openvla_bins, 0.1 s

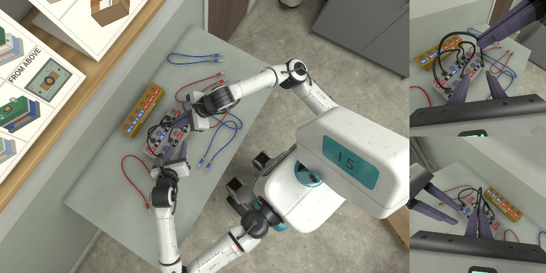R -114 -46 841, -63 27 73, -15 -96 22, 5. L -109 41 882, 8 -55 83, 94 -24 -24, 48. Base. Camera 1085, 0 -22 -97

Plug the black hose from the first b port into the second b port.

128 128 128 128 128 128 0 139 128 135 129 134 124 96 128 128 128
